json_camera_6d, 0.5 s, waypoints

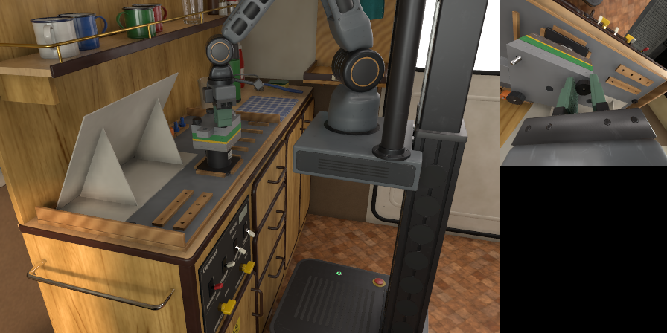R -74 -128 1101, 2 90 43, 32 40 -86, 22. Base. Camera 1341, -2 -90 -44
{"arm": {"position": [-0.074, -0.128, 1.101], "rotation": [0.947, -0.156, 0.281, 0.321, 0.402, -0.857], "gripper": 0.022}, "base": [0.000, 0.000, 0.000]}

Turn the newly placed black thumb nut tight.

{"arm": {"position": [-0.074, -0.126, 1.102], "rotation": [0.908, -0.203, 0.368, 0.419, 0.383, -0.823], "gripper": 0.037}, "base": [0.000, 0.000, 0.000]}
